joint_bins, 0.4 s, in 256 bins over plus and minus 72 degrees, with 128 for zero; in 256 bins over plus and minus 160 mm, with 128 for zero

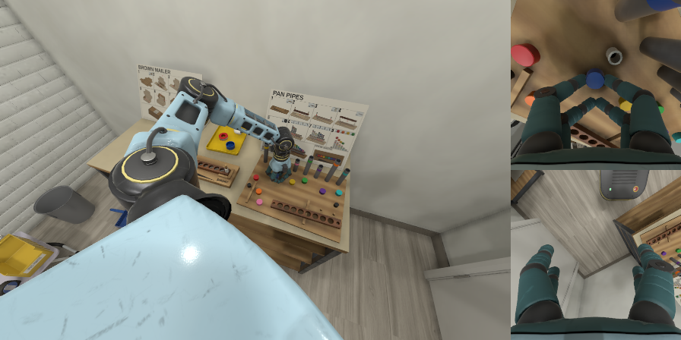R joints -12 123 35 120 127 -90 -46, 365 -262 406, 0 0 -100, 0 100 0, 112, tips 19 -66 131, 19 66 131, -19 66 131, -19 -66 131. L joints 82 62 -116 92 -92 55 13, 445 339 33, -2 -6 -100, 96 -29 0, 20, tips 19 17 131, 19 -19 131, -19 -7 127, -19 7 127. Torso joints 730. Base. Head 52 53. Camera 99 59 663, 37 48 -80, 79 -61 0

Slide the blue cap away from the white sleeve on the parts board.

128 128 128 128 128 128 128 255 128 128 128 128 128 128 128 128 128 128 128 128 128 131 126 143 117 127 144 12 128 128 128 128 128 128 128 128 128 128 128 128 128 128 128 128 128 128
